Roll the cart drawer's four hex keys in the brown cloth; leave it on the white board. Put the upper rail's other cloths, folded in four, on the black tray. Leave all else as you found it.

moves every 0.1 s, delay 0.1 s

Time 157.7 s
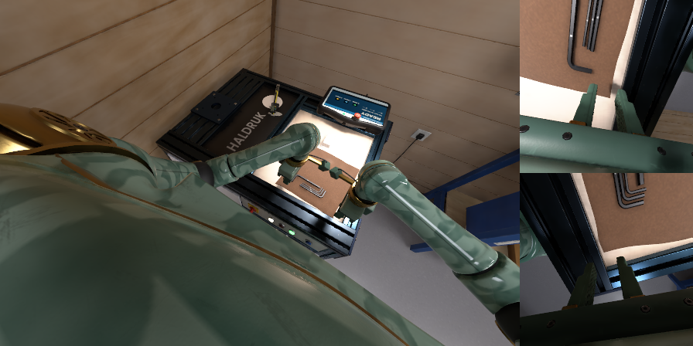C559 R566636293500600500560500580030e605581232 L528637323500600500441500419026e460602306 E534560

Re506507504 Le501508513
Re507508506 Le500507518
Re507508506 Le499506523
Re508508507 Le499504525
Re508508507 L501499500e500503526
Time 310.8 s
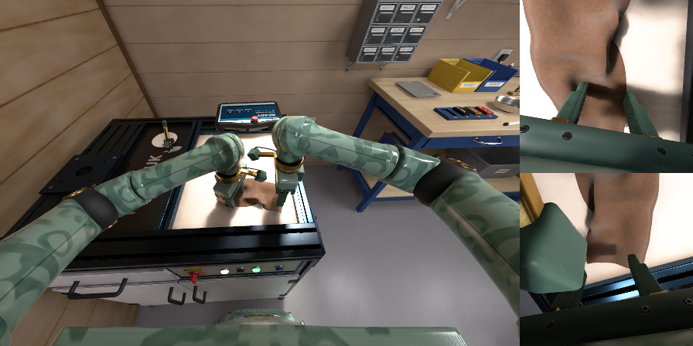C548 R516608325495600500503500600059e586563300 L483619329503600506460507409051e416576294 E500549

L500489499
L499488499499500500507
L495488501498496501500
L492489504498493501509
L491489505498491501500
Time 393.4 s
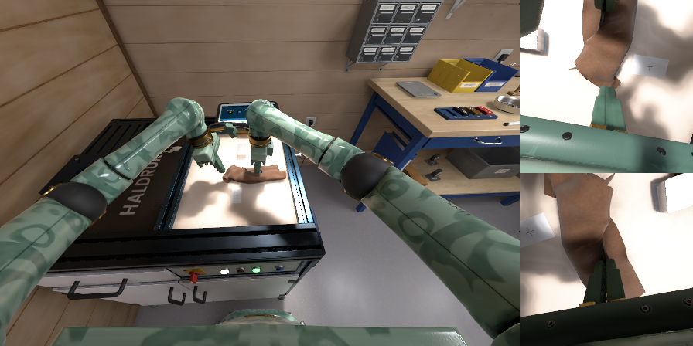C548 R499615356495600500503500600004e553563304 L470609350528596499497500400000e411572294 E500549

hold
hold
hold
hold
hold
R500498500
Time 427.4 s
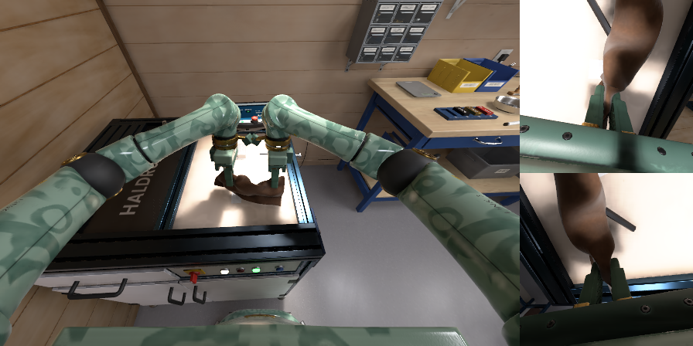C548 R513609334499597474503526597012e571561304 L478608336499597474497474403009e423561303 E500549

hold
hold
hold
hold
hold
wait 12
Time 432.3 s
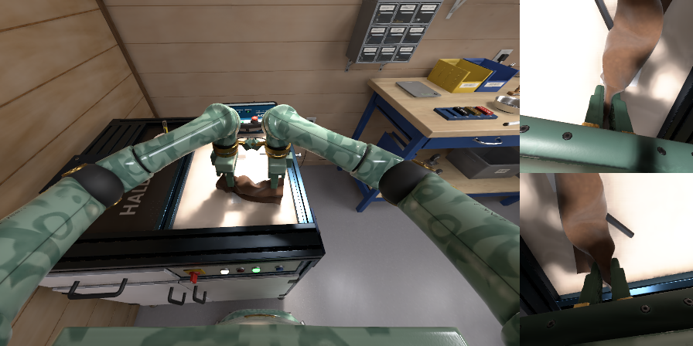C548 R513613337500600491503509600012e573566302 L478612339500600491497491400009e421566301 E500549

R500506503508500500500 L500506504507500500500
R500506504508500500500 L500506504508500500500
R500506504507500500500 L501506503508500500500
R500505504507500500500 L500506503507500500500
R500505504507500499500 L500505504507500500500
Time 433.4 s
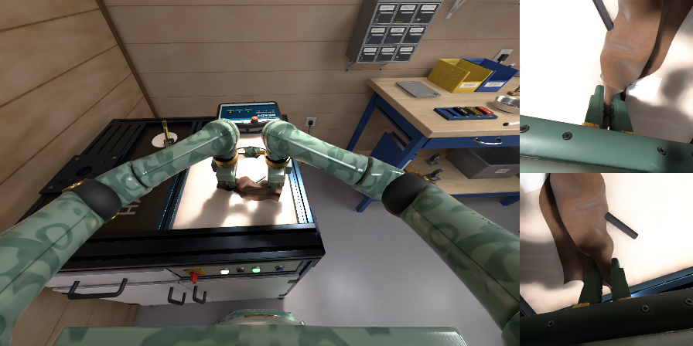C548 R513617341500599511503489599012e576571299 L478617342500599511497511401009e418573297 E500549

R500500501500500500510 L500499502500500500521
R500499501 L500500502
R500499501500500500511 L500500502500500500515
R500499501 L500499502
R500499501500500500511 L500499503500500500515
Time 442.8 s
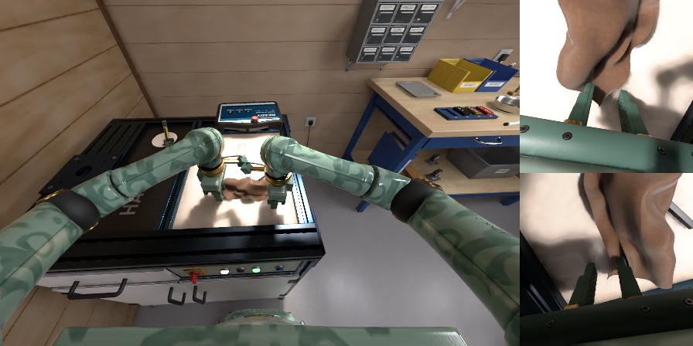C548 R513620325500600504503496600029e580574297 L469620333500600503497503400034e409575292 E500549

R500499502 L501499503
R500500502500500500496 L500499503501500500494
R500500502 L499499503
R500500502500500500496 L500500503500500500496
R500499502 L500500503
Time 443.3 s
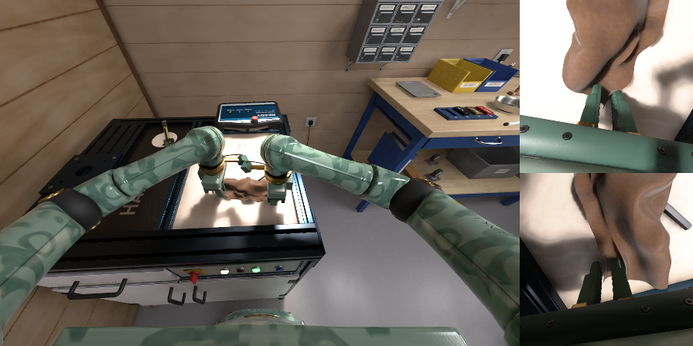C548 R513620327500600503503497600015e579574297 L469620335501600504497504400016e409575292 E500549

R500499502500500500497 L500499502500500500497
L500499501
R500500501500500500497 L500499502500500500497
R500500501
R500499501 L500500502
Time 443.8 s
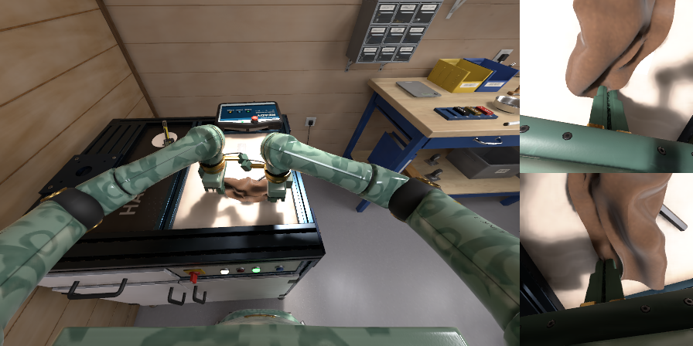C548 R513620328500600503503497600002e579573298 L469620336501600503497503400002e410574293 E500549

R500499501
R500500502 L500499501
hold
hold
hold
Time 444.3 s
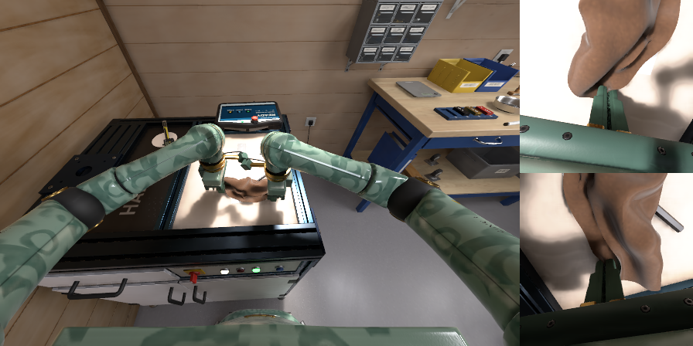C548 R512620329500600503503497600002e578573298 L469620337501600503497503400002e411574293 E500549

hold
R501494499 L500495499
R501489498499500500500 L500490498499500501500
R501487498 L500488497
R501488499499500500500 L501488497499500500500
R500488499499500500500 L500487498
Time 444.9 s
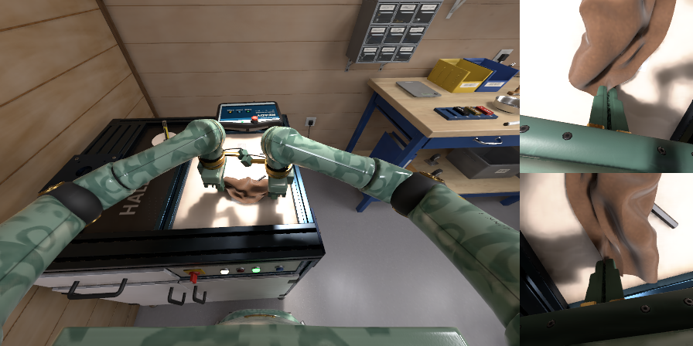C548 R513616328500600503503497600002e579571299 L469616336500600503497503400002e410572294 E500549

R500487499499500500500 L499488498498500500500
R501487498498500500500 L500488498
R501488498 L500489498499500500500
L500492498
R500498500
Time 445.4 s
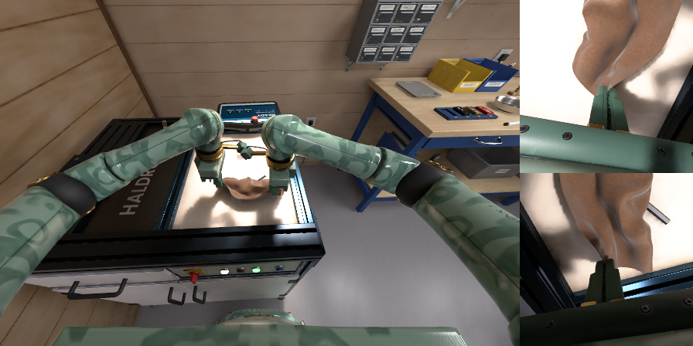C548 R513610328500600500503500600002e580565301 L469610336500600501497501400002e409567296 E500549

hold
L500500500
R500499499
hold
hold
hold
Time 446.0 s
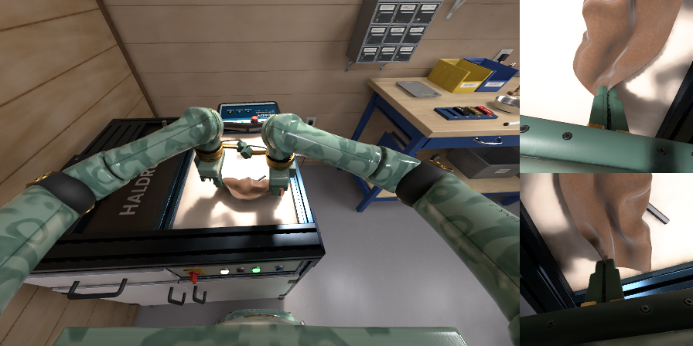C548 R513609328500600500503500600002e580565301 L469609335500600500497500400002e409567296 E500549

R501495503 L499496502
R502490506501500500500 L498492505
R502488507 L497491507501500500500
R503488507501500500500e500496501 L497491506
R503488507501500500500 L497491506502500500500
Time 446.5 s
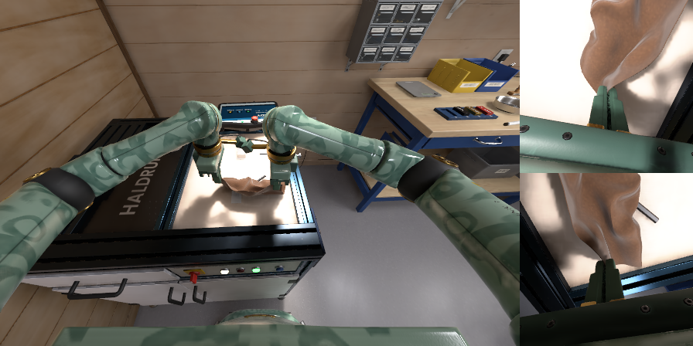C548 R514606330500600501503499600002e580563302 L469607337500600501497501400002e409565297 E500549

R502489507501500500500 L497491506
R502488507502500500500 L497491506501500500500e501499501
R502489507 L497491507501500500500
R502491510502500500500 L498493507502500500500
R502494513503500500500 L498494509503500500500
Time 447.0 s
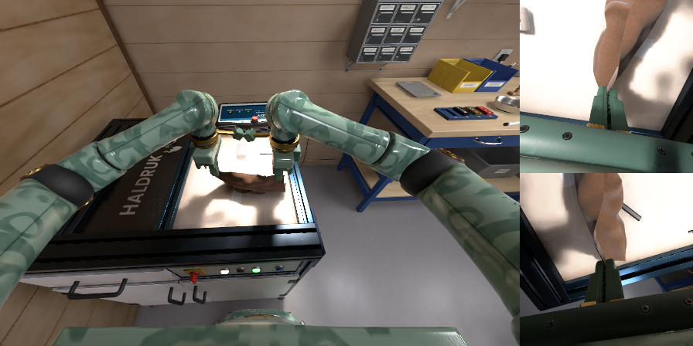C548 R515599335500600504503496600002e580559303 L467602342500600504497504400002e409563298 E500549

R501496513504500500500 L498495509504500500500
R501496513504500500500 L499495509504500500500
R501495514504500500500 L499495509504500500500
R501495514504500500500 L499495510504500500500
R500495513504500500500 L498495509503500500500
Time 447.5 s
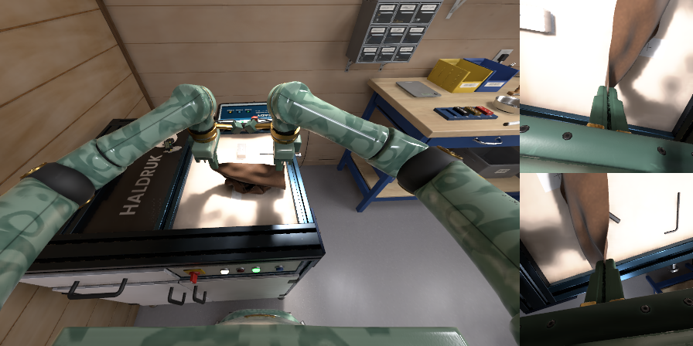C548 R516597342500600509503491600002e579558304 L466599346500600510497510401002e410563298 E500549

R501495512504500500500 L498495508503500500500
R501497508 L499496505
L500498502501500500500
hold
hold
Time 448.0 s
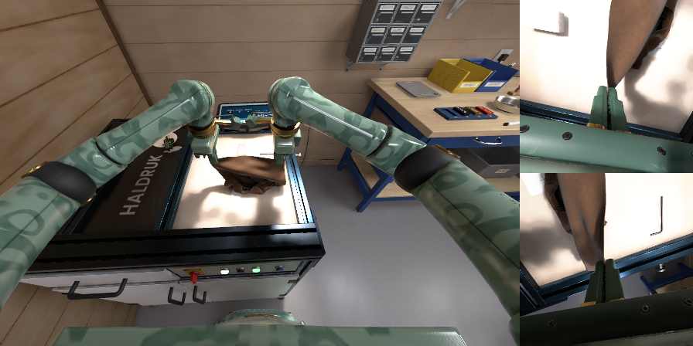C548 R516596347500599514503486599002e577558304 L466598350500599514497514401002e410562299 E500549

hold
hold
hold
hold
hold
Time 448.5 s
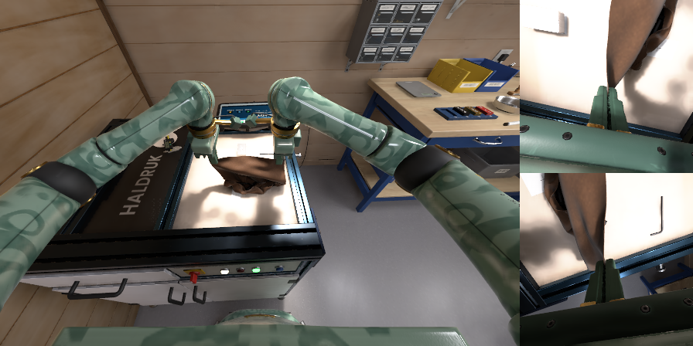C548 R516596347500599514503486599002e577558304 L466598350500599514497514401002e410562299 E500549

hold
hold
hold
hold
hold
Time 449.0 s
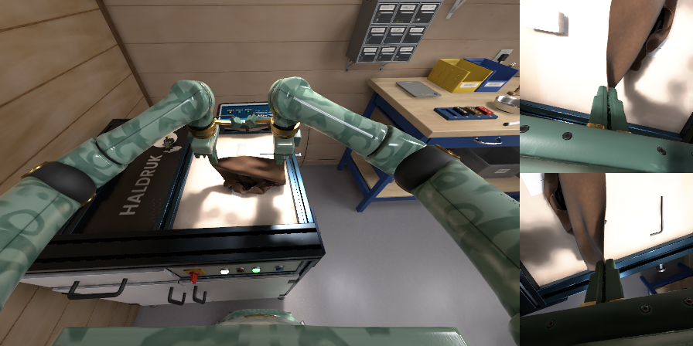C548 R516596347500599514503486599002e577558304 L466598350500599514497514401002e410562299 E500549

hold
hold
hold
hold
hold
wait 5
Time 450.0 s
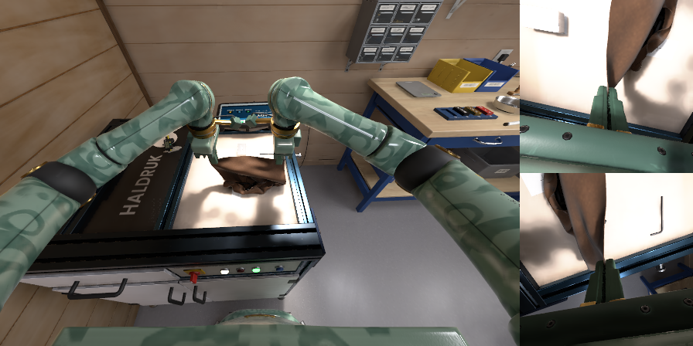C548 R516596347500599514503486599002e577558304 L466598350500599514497514401002e410562299 E500549

hold
hold
hold
hold
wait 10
R500501504 L500501503
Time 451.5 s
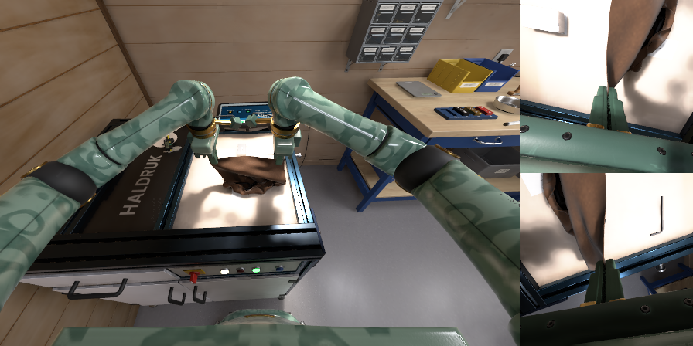C548 R516596347500599514503486599002e577558304 L466598350500599514497514401002e410562299 E500549

R500503509 L499503506499500500500
R500504511499500500500 L499504508
R501504510 L499503508
R501504510 L499503508
R501504510500500500500 L499503508499500500500
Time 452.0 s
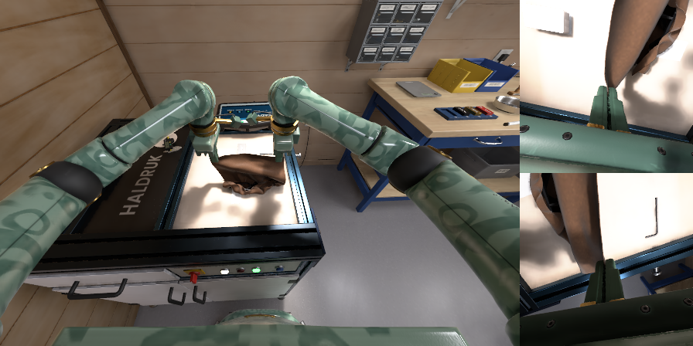C548 R517598352500599512503488599002e575559304 L465599354500599513497513401002e413563299 E500549

R501504510 L499503508
R501504510499500500500 L499503508
R501504510e490504500 L499504508500500500500
R501504510 L498504508499500500500
R501506509500500500500 L498506508
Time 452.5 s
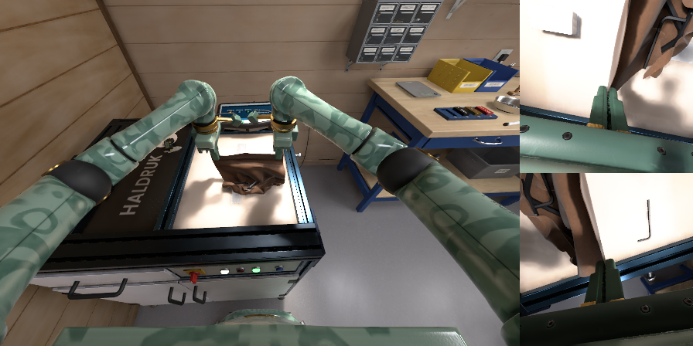C548 R517601358500599510503490599002e570560305 L465602359501599511497511401002e416563300 E500549

R500508508 L499508508
R501510507 L499509507499500501500
R501510507499500500500 L499509507
R501510507 L499509507499499500500
R501510507 L498509507
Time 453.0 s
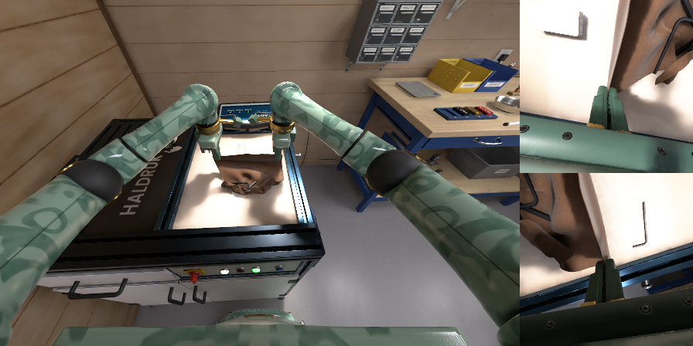C548 R517606362500600508503492600002e566561305 L465607363500600509497509400002e420564301 E500549

R501510507500501499500 L498509508499500500500
R502510507499501499500 L499509507
R502510506 L499509506500500501500
R501510504 L498510504
R502510503 L499510503
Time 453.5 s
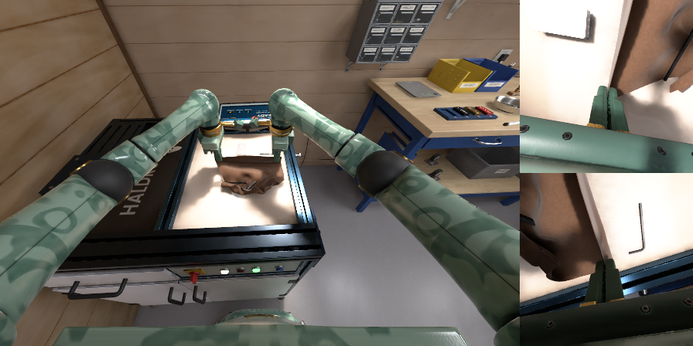C548 R517612366500600506503494600002e561562305 L465612367501600507497507400002e425565302 E500549

R502511503 L499510503
R501511502 L499510504
R501510502 L498509503
R502506501 L498505501
R502502500
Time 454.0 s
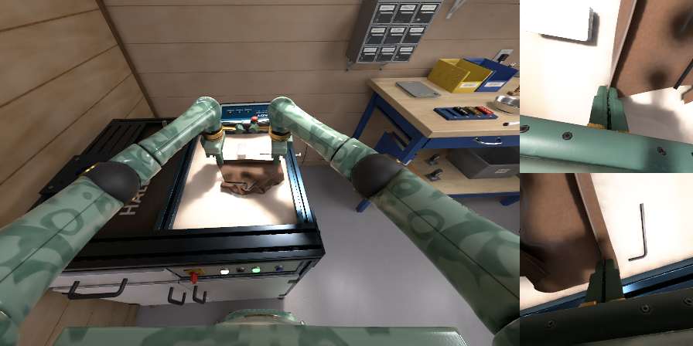C548 R517618367500600506503494600002e558563304 L464618369501600507497507400002e428567302 E500549

L499500500
hold
hold
hold
R501501500 L499501499
R501502500 L499502499
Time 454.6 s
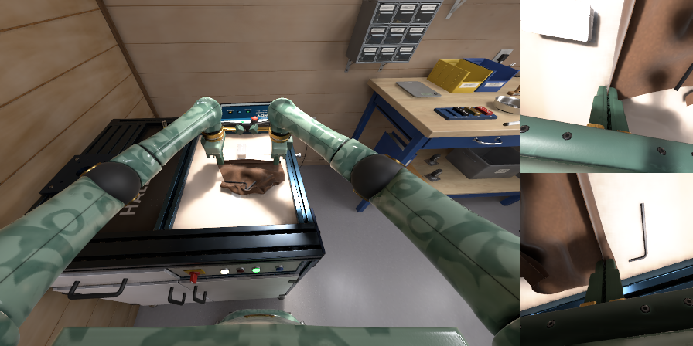C548 R517618367500600507503493600002e558564304 L465618369501600507497507400002e428567302 E500549

R501503500 L499503500
R501503500501500500510 L499503500500500500508
R502501502501500500508 L499501501501500501500
R501499504501500500516 L500499503502500501508
R500498505502500500500 L501499505
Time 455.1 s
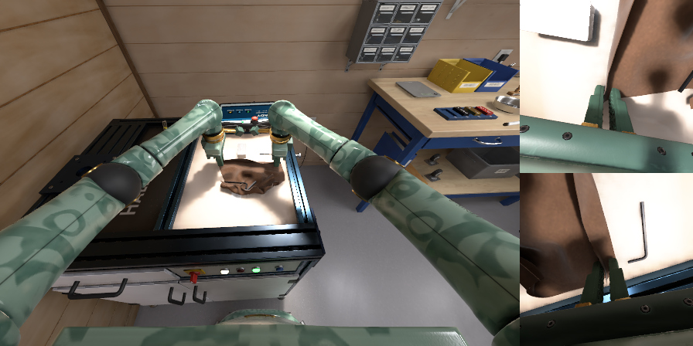C548 R517620368500600507503493600014e558564304 L464619370500600508497508400018e429567302 E500549

R499499504502500500508 L501500505501500499508
R500499504 L501499505502500500500
R500498504502500499500 L500498504502500500500
R500495502 L500494501
R500491499500500500503 L499490499500500500503
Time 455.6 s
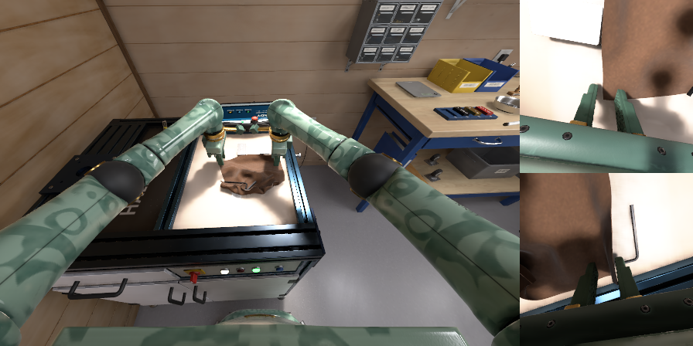C548 R517619371501599511503489599026e557563304 L465619372500599510497510401025e430566303 E500549

R500488498 L500489498
R500488498 L500489498
R500488497 L500488498
R500488495500500500511 L500488496500500500511
R497487487499500500500 L503487487499500500500
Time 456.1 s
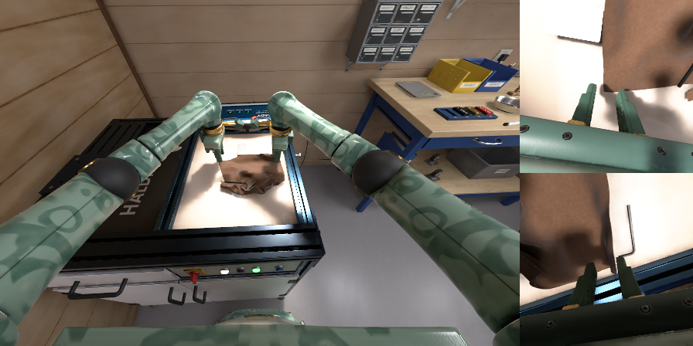C548 R517614370500599510503490599029e558562305 L464613372500599510497510401028e429565303 E500549

R494486477497500500510 L505487478497500500510
R492486472496500500500 L506486474496500500500
R493486472496500500510 L505486474496500500510
R493486472496500500500 L505486474496500500500
R493486472495500500510 L506486473496500500510
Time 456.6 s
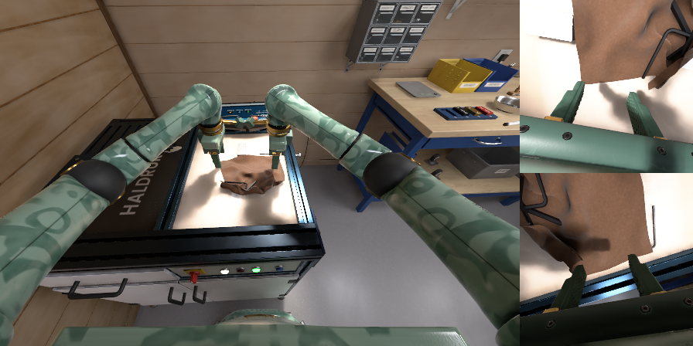C548 R514605358500600506503494600060e564563304 L467605360500600506497506400059e422565302 E500549

R492486472495500500500 L506485473496500500500
R493487474496500500500 L505486475496500500500
R496492484497500500500 L503492485497500500500
R499498494
R499500499 L500500499
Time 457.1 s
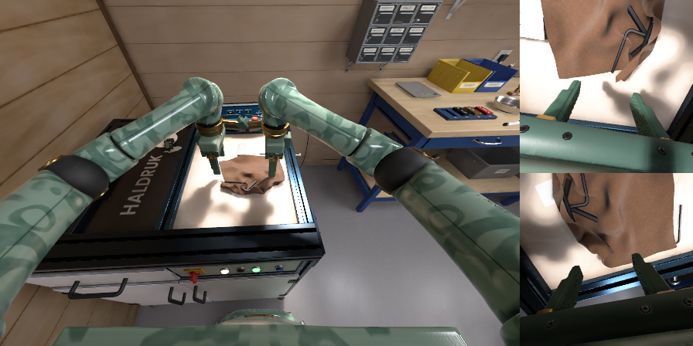C548 R511600346500600501503499600070e569560305 L469599349500600501497501400069e416561302 E500549

hold
L500499499
hold
R503499500500500501494 L505501499500501500487
R507499501500500502500 L512505497500502500500
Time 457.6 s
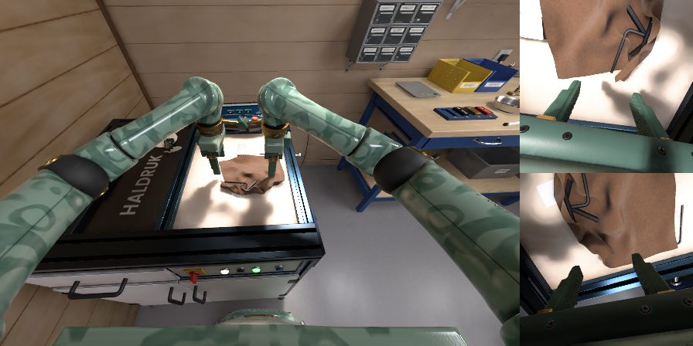C548 R511600346500600500503500600066e568560305 L470600349500600500497500400068e416561301 E500549

R511500501500500502493 L518508494500503500487e513509501
R512500501500500502500 L520509493500503500500
R512499501500500502493 L519509494500503500487
R511499501500500502500 L518509494500504500500
R510500500500500502497 L515509495500503500495
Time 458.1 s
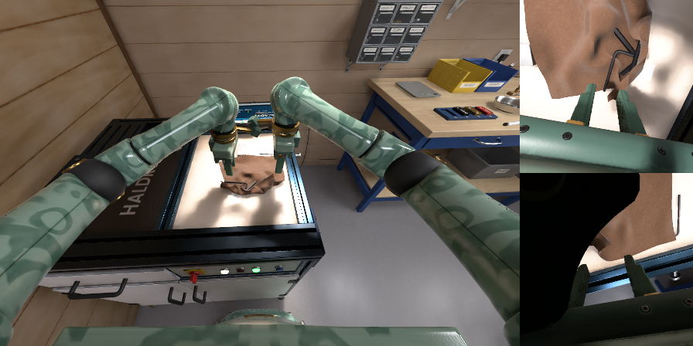C548 R517599347496600500503500600050e574561304 L479604346500600500491500400030e422564302 E500549

R507500500 L510509497
R505499500500500500497 L507509498500500500495
R503499499 L505509499
R504500499500500500496 L504508499500500500495
R505500499 L505508498
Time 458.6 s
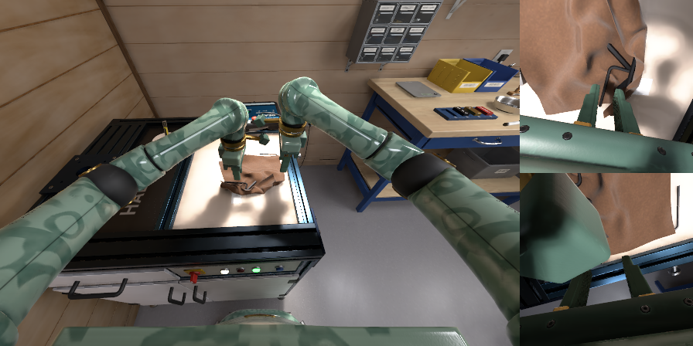C548 R520600347495600500503500600040e578562303 L484610345500600500489500401015e427567302 E500549

L505507498
R501499500
hold
R500499499
hold
hold
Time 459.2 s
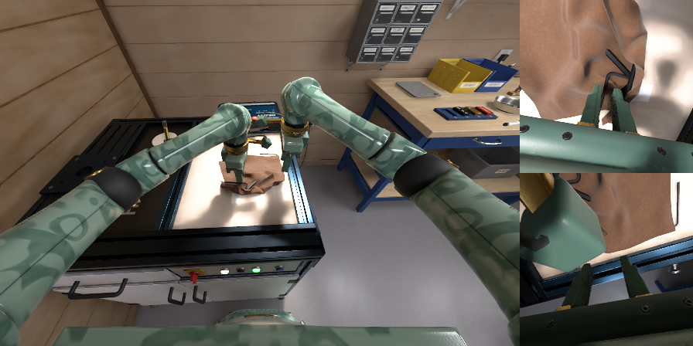C548 R521600347495600500503500600040e579562303 L485612345500600500489500401015e428569301 E500549

L500505500
L499511500
L500513499
L500511499
L500507499
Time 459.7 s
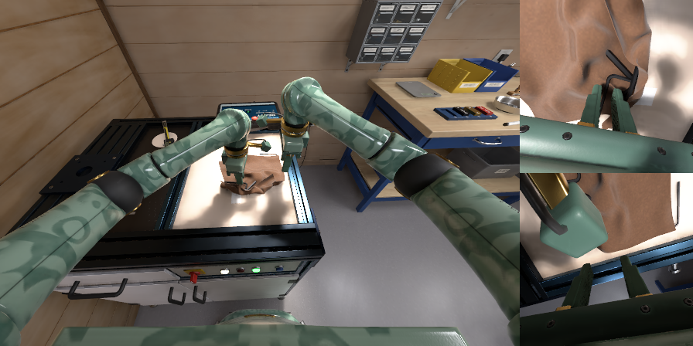C548 R521600347495600500503500600040e579562303 L485616345500600500489500401015e429571300 E500549

L500504499
L500503500
L500503500
R500500500 L500504500
L500505500500500500497
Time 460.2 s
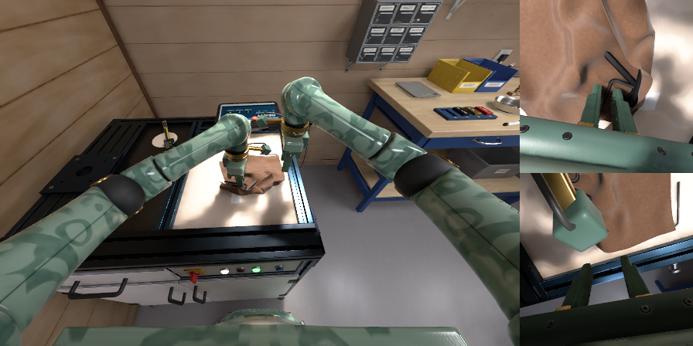C548 R521599347495600500503500600040e579562303 L485618345500600500489500401015e429573300 E500549

L499504500500500500509
hold
hold
L499504499
hold
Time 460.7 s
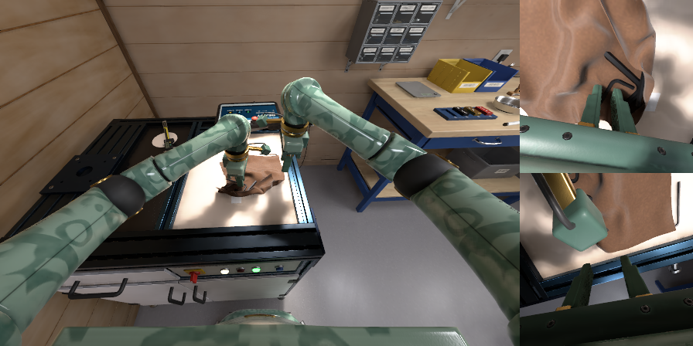C548 R521600347495600500503500600040e579562303 L485619345500600500489500401014e429573300 E500549

hold
hold
L499504499500500500493
L499504499500500500493
L499504499500500501494
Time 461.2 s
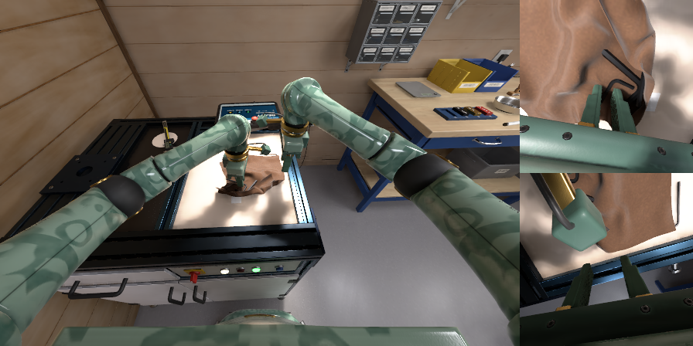C548 R521600347495600500503500600040e579562303 L485619345501600500489500401013e429573300 E500549

hold
L500505500500500501495
hold
hold
hold
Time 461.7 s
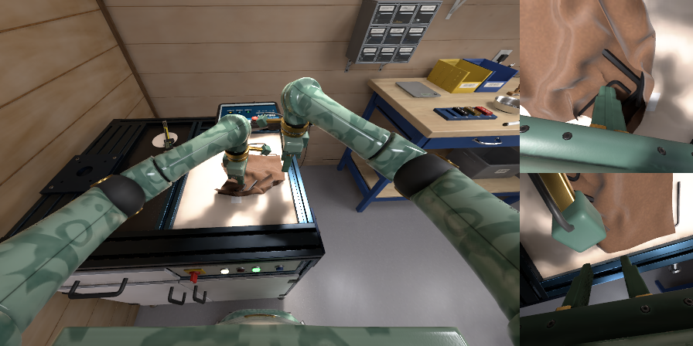C548 R521600347495600500503500600040e579562303 L485619345500600501489501401000e429573300 E500549

hold
hold
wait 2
L500501501
L500498502e502502500
L500494503
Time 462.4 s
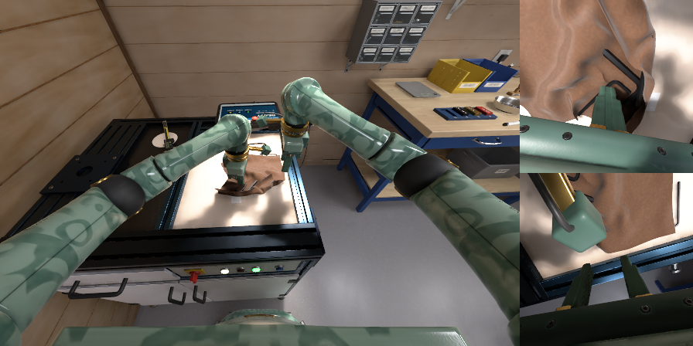C548 R521600347495600500503500600040e579562303 L485618345500600500489500401000e429573300 E500549

L500492502
L500491502
L500492502
L500495502
hold
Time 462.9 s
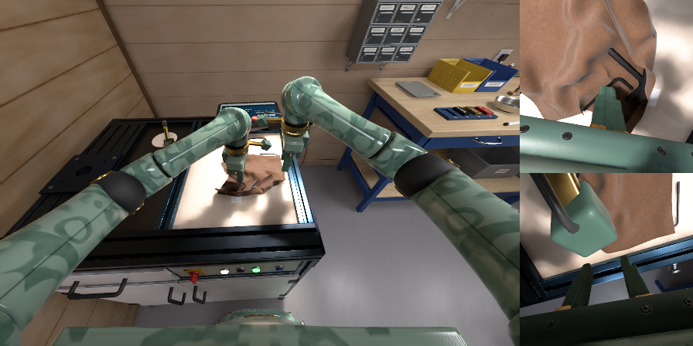C548 R521599347495600500503500600040e579562303 L485615346500600500489500401000e430571301 E500549

hold
hold
L499500500500508500510
L497500501500515500500
L495500501500517500500
